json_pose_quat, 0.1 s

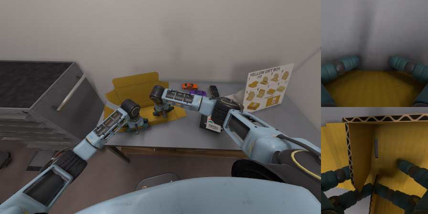R 521 -125 23, 15 -20 -97, -2 98 -21, 48, tips 19 -24 109, 19 40 121, -19 6 113, -19 -8 114. L 437 57 -2, -3 0 -100, -7 100 0, 39, tips 19 28 112, 19 -27 112, -19 -26 110, -19 26 110. Base. Head -12 53. Camera 122 -15 622, 59 -13 -80, -21 -98 0
{"right": {"position": [0.521, -0.125, 0.023], "rotation": [0.075, -0.019, 0.992, -0.104], "gripper": 0.048, "thumb": [0.019, -0.024, 0.109], "index": [0.019, 0.040, 0.121], "middle": [-0.019, 0.006, 0.113], "ring": [-0.019, -0.008, 0.114]}, "left": {"position": [0.437, 0.057, -0.002], "rotation": [0.017, 0.033, -0.999, 0.001], "gripper": 0.039, "thumb": [0.019, 0.028, 0.112], "index": [0.019, -0.027, 0.112], "middle": [-0.019, -0.026, 0.110], "ring": [-0.019, 0.026, 0.110]}, "base": [0.000, 0.000, 0.000], "head": [-0.214, 0.927]}

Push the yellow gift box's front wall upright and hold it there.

{"right": {"position": [0.521, -0.128, 0.025], "rotation": [0.024, -0.028, 0.999, -0.037], "gripper": 0.035, "thumb": [0.019, -0.019, 0.109], "index": [0.019, 0.031, 0.115], "middle": [-0.019, 0.001, 0.109], "ring": [-0.019, -0.002, 0.109]}, "left": {"position": [0.437, 0.057, -0.009], "rotation": [0.026, 0.033, -0.999, 0.001], "index": [0.019, -0.028, 0.112], "middle": [-0.019, -0.029, 0.113], "ring": [-0.019, 0.030, 0.114]}}
